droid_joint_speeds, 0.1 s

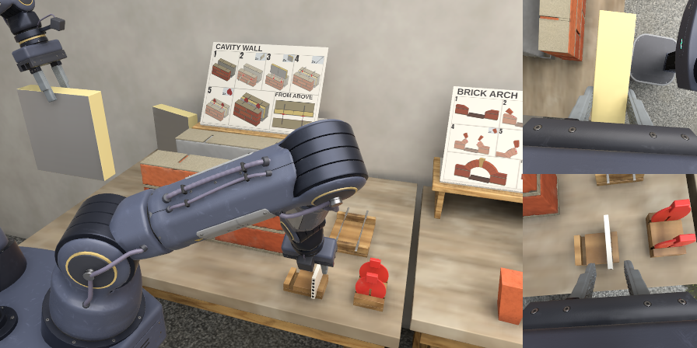R joints 67 48 40 111 -111 19 51, 471 -397 113, 50 3 -86, 6 -100 0, 41. L joints 11 10 9 84 -3 85 -88, 437 257 468, 2 -33 -95, -100 -8 0, 45. Torso joints 563. Base. Camera -339 -636 766, 82 37 -44, 41 -91 -2

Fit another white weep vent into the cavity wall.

[0.00, 0.00, 0.00, 0.00, 0.00, 0.00, 0.00, 0.63, 0.01, -0.02, -0.01, -0.01, 0.01, 0.04, -0.02, 0.66, 0.000, 0.000, 0.000, 0.00]
